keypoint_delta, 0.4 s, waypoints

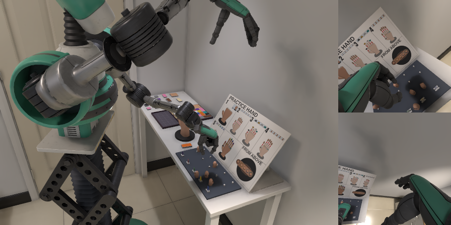R 196 161 776, 0 100 0, 100 0 -5, 96, tips 15 -12 123, 21 106 124, 4 106 125, -13 107 122, -28 104 102. L 173 647 862, 0 100 -4, -98 -1 -22, 13, tips 15 -27 124, 15 -67 125, 7 -43 75, -10 -40 66, -21 -39 60. Base. Camera 792, 1 47 88, 100 -1 0

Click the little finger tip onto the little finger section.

R500500500 L514571446493500509502500509t500500500i500500500m500500500r500500500l501500500 B500500500
